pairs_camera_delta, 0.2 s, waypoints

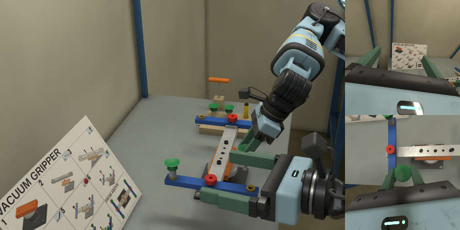R 188 91 1070, -45 76 47, 9 -48 87, 40. L 79 92 629, -88 -11 45, 46 -36 81, 110. Base. Camera 825, -5 -87 -48

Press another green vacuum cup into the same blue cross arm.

R: position x=+5 y=+25 z=-31 rotation rx=-0.1 ry=-2.2 rz=-0.6 grip=-10 | L: position x=+0 y=+0 z=+0
